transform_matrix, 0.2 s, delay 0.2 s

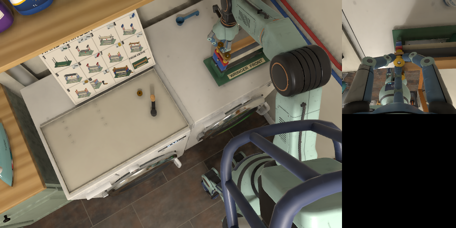R 519 -118 198, 0 0 -100, -60 -80 0, 19, tips 0 -17 145, 15 8 145, -17 7 145. Base. Camera 125 349 1125, 25 -15 -96, -51 -86 0
matrix: 0.801 -0.599 0.000 0.519 -0.599 -0.801 0.005 -0.118 -0.003 -0.004 -1.000 0.198; gripper: 0.019; thumb: 0.000 -0.017 0.145; index: 0.015 0.008 0.145; middle: -0.017 0.007 0.145
base: 0.000 0.000 0.000

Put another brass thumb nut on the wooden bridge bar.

matrix: 0.099 -0.995 0.000 0.519 -0.995 -0.099 0.012 -0.119 -0.012 -0.001 -1.000 0.197; gripper: 0.004; thumb: -0.001 -0.007 0.141; index: 0.002 0.005 0.139; middle: -0.001 0.000 0.137
